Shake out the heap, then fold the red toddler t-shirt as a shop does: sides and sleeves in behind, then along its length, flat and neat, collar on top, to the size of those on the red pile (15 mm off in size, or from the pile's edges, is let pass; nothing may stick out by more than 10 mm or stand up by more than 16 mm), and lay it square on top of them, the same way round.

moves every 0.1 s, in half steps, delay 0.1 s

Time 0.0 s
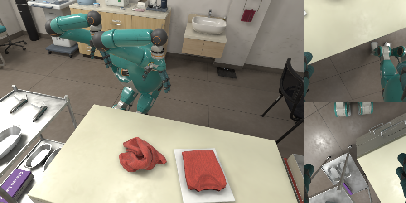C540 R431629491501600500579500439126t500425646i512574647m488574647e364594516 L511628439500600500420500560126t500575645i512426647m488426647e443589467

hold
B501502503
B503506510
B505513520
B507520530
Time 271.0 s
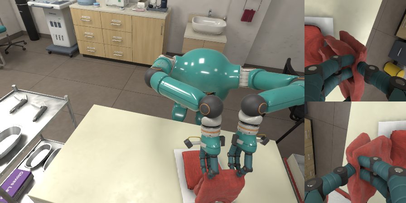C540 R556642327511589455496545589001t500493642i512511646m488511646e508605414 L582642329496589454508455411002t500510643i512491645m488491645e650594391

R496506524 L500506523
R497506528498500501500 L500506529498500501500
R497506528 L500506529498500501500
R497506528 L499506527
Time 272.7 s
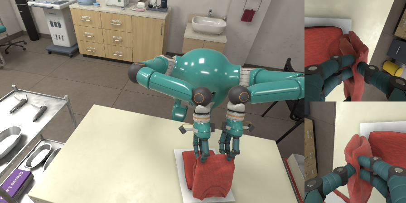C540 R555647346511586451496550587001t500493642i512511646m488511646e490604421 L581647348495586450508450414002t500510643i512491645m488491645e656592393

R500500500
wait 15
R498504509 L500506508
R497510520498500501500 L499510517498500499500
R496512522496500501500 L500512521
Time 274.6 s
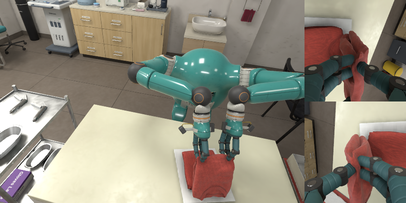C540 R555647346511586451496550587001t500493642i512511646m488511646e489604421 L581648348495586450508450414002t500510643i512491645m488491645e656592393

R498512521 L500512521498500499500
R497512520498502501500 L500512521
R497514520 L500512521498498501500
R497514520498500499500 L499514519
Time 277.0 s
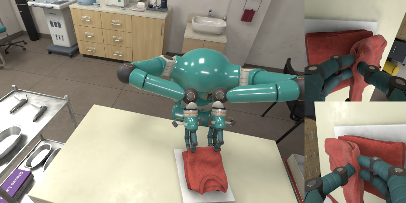C540 R553665368511581442497559581001t500493643i512511646m488511646e477609428 L579665370497581441507441419002t500510643i512491645m488491645e650594391

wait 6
R500500506 L500502506
R499502513498500501500 L499502513
R499504513 L498502515498500501500
R499504513 L500504515
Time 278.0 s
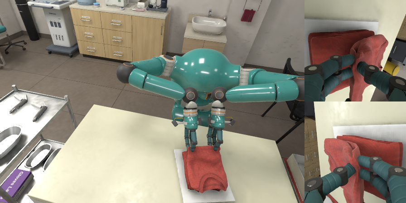C540 R553666370511580441497559580001t500493643i512511646m488511646e476609428 L579666372497581441507441419002t500510643i512491645m488491645e649594391

R498506513498500501500e495494505 L500506515
R499506513 L499506513498498501500
R499506513 L499506513
R499508511498500499500 L499508513
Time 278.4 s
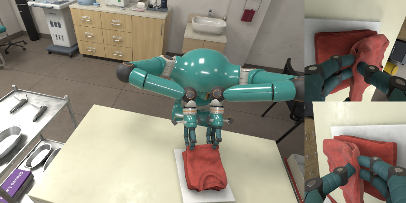C540 R553667373510580441497560580001t500493643i512511646m488511646e476609429 L579667375497580440508440420002t500510643i512492645m488491645e648594391

R499512511 L499510511
R499512511 L501512510498500501500
R498512509 L500514508
R498514509498500501500 L500514508
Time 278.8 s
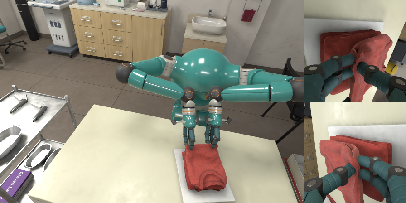C540 R553669375511579440497561579001t500493643i512511646m488511646e475610429 L579669377497579439508439421002t500510643i512492645m488491645e646595390

R498514507 L500514508e489500499
R500514506 L500514506
R500514506 L500512506
R500514506 L502514506
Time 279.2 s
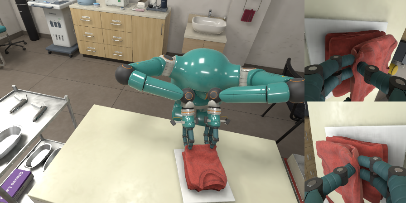C540 R553672377511579439497561579001t500493643i512511646m488511646e475612429 L578672379497579439508439421002t500510643i512492645m488491645e643596389

R499514504 L501514504
R499514502 L501514502
L501508502
R500502500
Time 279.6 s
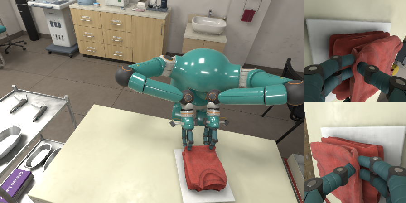C540 R553675378511579439497561579001t500493643i512511646m488511646e474614428 L579675379497579439508439421002t500510643i512492645m488491645e642598389

L500500500
hold
R498502501 L500502500498500499500
R499504502498502499500 L501504502496500499500
R499506504494502500500 L501506504494500500500
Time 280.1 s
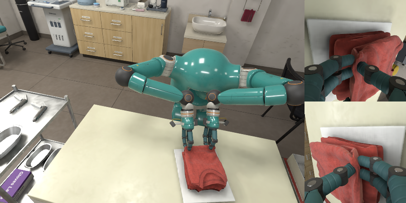C540 R553676378511579439497561579001t500493643i512511646m488511646e474614428 L578676379497579438508439421002t500510643i512492645m488491645e642598388

R500508506494500500500 L502508506491500498500
R500508506494500500500 L500508506491500498500
R497504503496500499500 L499504504
hold
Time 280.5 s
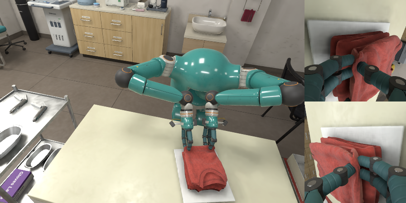C540 R553677379511576436498565576001t500493643i512511646m488511646e474616428 L578677380498575434507434425002t500510643i512492645m488491645e638599388

R500500500
hold
hold
R500498500 L500498500502500501500m500519491
R501496502502500501500t500514493i500486494m500486494 L501496502504500501500t500483491i500512495m500513494
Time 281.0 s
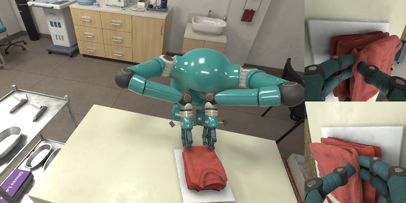C540 R553677379511575435498565576001t500493643i512511646m488511646e474617428 L578677381498575434507434425002t500510643i512492645m488491645e638599388

R499494504504500501500t500501499i500497498m500497498 L501496502504500501500t500497498i500501499m500502499
R499496504504500501500t500491503i500505501m500505501 L501496502504500501500t500507502i500492502m500493501
R499498502504500501500t500488503i500507501m500507501 L501496504504500501500t500509502i500490502m500491501
R501498502504500501500t500489502i500507501m500506501 L501498504506500500500t500509502i500491502m500492501
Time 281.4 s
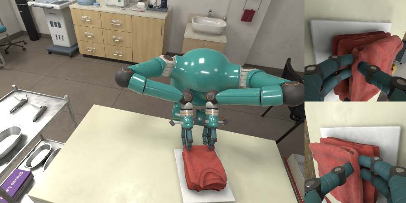C540 R552676380510577437497563577009t500488644i512513646m488514646e474615428 L579676381497577437508437423009t500513644i512488646m488487646e639599388

R501498504506500498500t500493501 L499498504t500506501
R501498504506498498500i500503500m500503500 L499498504504502501500i500497500m500497500
R499498504504498501500t500499500 L499498504504502501500
R499498504504500501500 L499500504504500501500
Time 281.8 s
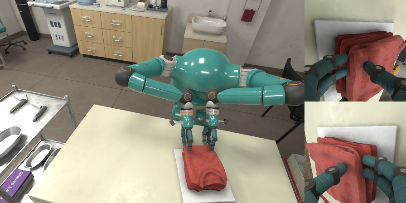C540 R552676380511580441497560580023t500479646i512519647m488519647e474615429 L579676382497580440508440420023t500521646i512481647m488481646e641599388

hold
L500500500502500499500
hold
hold
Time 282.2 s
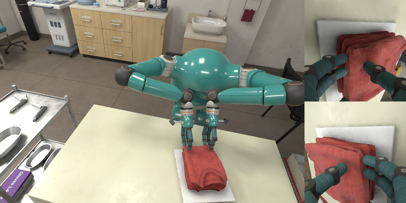C540 R552676381511581442497559581024t500479646i512520647m488520647e474614429 L578676383497581441508442419024t500521646i512480647m488480646e642599388

R499498511509500502500e501486504 L499498511509500502500e504490505
R498496521517498501500e502480506 L500496521517500501500e514490504
R498494521521498500500e500482506 L500492521519500501500e520494503
R499492517521500500500t500501500m500499500 L501492518519502501500t500499500i500501500m500501500
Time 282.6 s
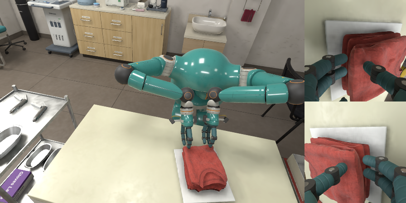C540 R552675384511585449496552585024t500479646i512520647m488520647e474612430 L578675386496585448508448415024t500521646i512480647m488480646e643597389

R498490513521500500500 L499488513521502502500
R498484509521498502500t500502500i500499500 L500484508521500502500m500499500
R497480505521498502500t500501500 L502480506521500500500m500501500
R499478504521500500500t500501500m500499500 L501476504519502501500t500499500m500499500
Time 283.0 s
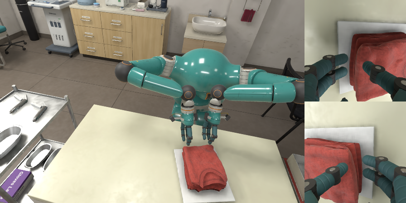C540 R552673387510592463495538593022t500480646i512519647m488519647e474609430 L578673389495592462508462408023t500520646i512481647m488480646e649597390

R500476500519500501500i500499500 L500476500519502501500t500496498i500503499m500502499
R499476498517498501500 L501478498517500501500t500498500i500502500m500503500
R498478494515498502500t500504499i500497499m500497499 L502478493515500502500t500496499i500503500m500502500
R499476490515500500500t500502500i500498500m500497500 L502474491515502500500t500499501
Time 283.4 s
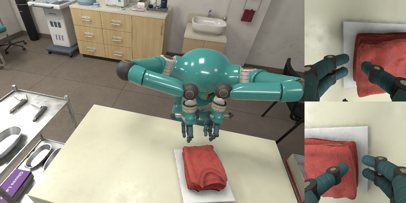C540 R551668387510597476494524597020t500481646i512518647m488518647e476606430 L579668389493597475508475403018t500518645i512483646m488482646e654596391

R500474485515500500500t500504498i500497499m500497499 L504474486515502500500t500498500m500501500
R500474485515500500500t500500501i500499500m500499500 L504476484515500502500t500493498i500505499m500505499e514494506
R500484492t500499500 L501486489t500501500i500500501m500502500e507494504
R499496496502500501500t500499501i500500501 L499494498i500499501
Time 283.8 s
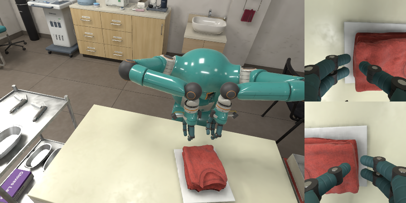C540 R551662384510599487494514599015t500484645i512516646m488516646e479605428 L579662386492599485508486401011t500513644i512486646m488485646e657596392

Li500498500m500499501
L500500500
hold
hold
R503506482502500501500t500498500i500502500m500502501 L505506480504500499500t500502500i500498500m500499500
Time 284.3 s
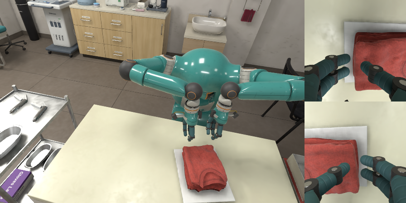C540 R551662384509599487494514599016t500483646i512516647m488516646e480605427 L579662386492599485507486401016t500517645i512484646m488484647e657596392

R505510465507500502500t500497500i500503500m500503501 L507512460508500498500t500503500i500497500m500497500
R506518461509498504500m500503500 L510518456510500497500
R506520463507498504500t500497500i500503500m500503500 L507520460509500495500t500503500i500496500m500496500
R505522465507500504500m500503500 L504522463510502497500
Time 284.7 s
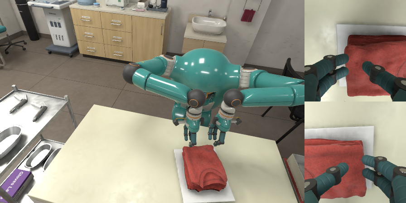C540 R552665378507599492493508599021t500480646i512519647m488518647e484607424 L581665379494599491507492401021t500520645i512482646m488482647e658599391

R503526468509500502500t500497500i500503500m500503500 L503526466510502497500t500504500i500496500m500496500
R502532470509500502500t500497500i500503500m500503500 L503532468508500500500t500503500
R502538477509500502500e521516486 L501536475508500500500
R502540487 L501540487504500501500
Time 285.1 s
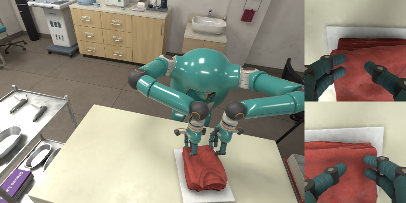C540 R553671371505600499493501600028t500477646i512522647m488522647e490611419 L582671371495600498506499400029t500523645i512478646m488478647e657604388

R501538496 L499540496
R500526500 L500526500
hold
R500500500 L501500502
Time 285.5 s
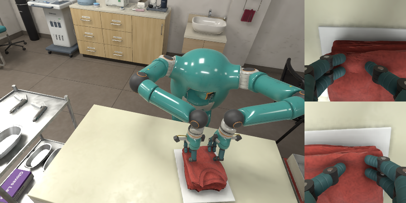C540 R553678370505600500493500600029t500476646i512522647m488523647e492614417 L582678370495600499506500400029t500524645i512477646m488477647e656608387

hold
hold
hold
R500504500 L500504500
R500510500 L500510500
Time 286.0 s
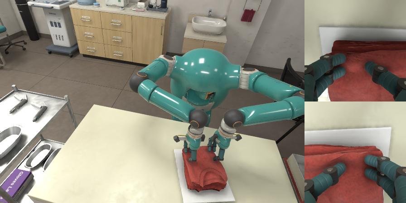C540 R553678370505600500493500600029t500476646i512522647m488523647e492614417 L582678371495600499506500400029t500524645i512477646m488477647e656608387

R500512500 L500512500
R500512500 L499512498
R500514500 L498512499
R502514499 L498512501
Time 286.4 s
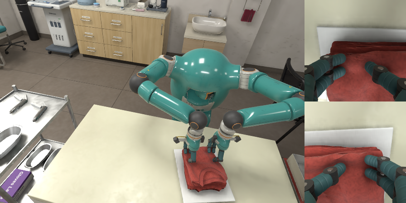C540 R553680370505600500493500600029t500476646i512522647m488522647e492615417 L582680370495600499506500400029t500524645i512477646m488477647e656609386

R502512499 L500510500
R500512500 L500510500
R500512500 L500510500
L500508500t500500501
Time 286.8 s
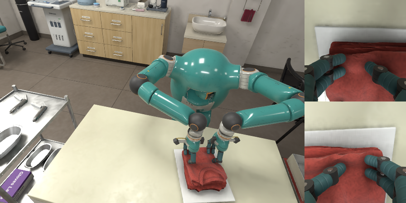C540 R553682370505600500493500600029t500477646i512522647m488522647e492616417 L581682371495600499506499400029t500523645i512477646m488477647e656610386

R500508500t500499500 L500506500
R500508500 L500508500t500501501
R500508500 L500508500
R500510500 L500508500i500500501
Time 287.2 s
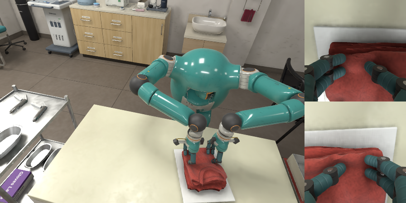C540 R553683370505600500493501600029t500477645i512522647m488522647e492617417 L581683371495600499506499400028t500523646i512478646m488478646e656611386

Ri500501499 L500508500
R498510501
Ri500501500 L499506498
Lt500502500
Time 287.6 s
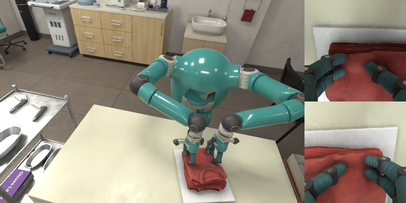C540 R553684370506600500493501600028t500477645i512522646m488522647e492617417 L581684371495600499506499400028t500523646i512478647m488478646e655611386

Rm500501500 Li500499500
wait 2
R498496501 L502494499
R498486501t500498501 L502484501502500499500
R498482501502500501500 L502478501
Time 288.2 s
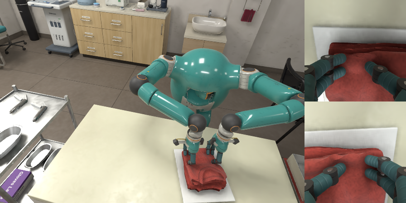C540 R553683370506600500493501600029t500477645i512523646m488523646e492617417 L581683371495600499506500400029t500524645i512478647m488478646e656611386

R498478501i500500501 L502476499
R500474500 L501474498
R499474498t500501500 L501474498t500499500
R499476498 L499476498500498500500
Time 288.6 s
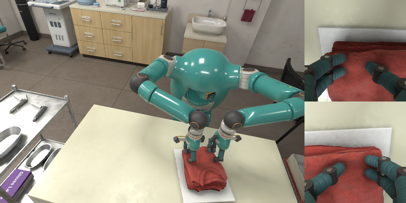C540 R553679370505600501493500600031t500475646i512523647m488523646e492615417 L582678371495600500506500400030t500525646i512477647m488477647e656609387

R501476498 L499476498
R501476498 L499476496
R501478496 L501478496
R500478494 L500478494
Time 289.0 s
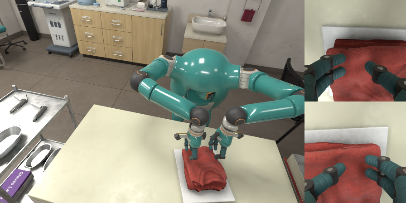C540 R553673370505600501493500600030t500476646i512523647m488523646e492612417 L582673370495600500507500400029t500524646i512477647m488477647e656607387

R502478491 L500480492
R501480487 L501480489
R500482485 L500482485
R501482483 L501482481
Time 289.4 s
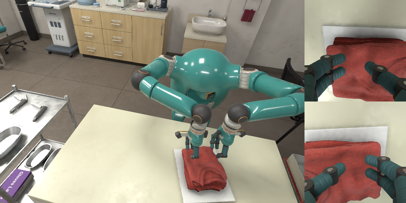C540 R553669368505600501493499600030t500476646i512523647m488523646e494611417 L582668368495600500507500400029t500524646i512477647m488477647e656605388

R501484483 L501484483
R501490489 L501490489
hold
hold
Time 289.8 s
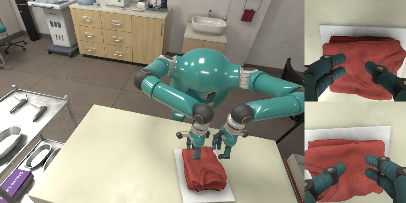C540 R553665364505600501493499600030t500476646i512523647m488523646e497610416 L582665365495600500507500400029t500524646i512477647m488477647e656604388

hold
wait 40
R503502482 L501502483
R505504465 L505502467
R506506461 L506506463500502500500
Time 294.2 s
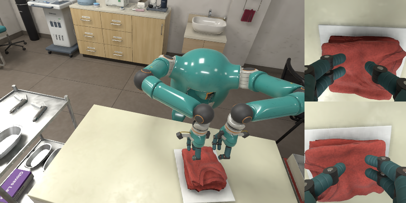C540 R553665363505600501493500600030t500476646i512523647m488523646e498610416 L582665363495600500507500400029t500524646i512477647m488477647e655605388

R505508465 L504508463
R503510466 L503512466
R503514466 L503514468
R503520468 L501518468501500502500
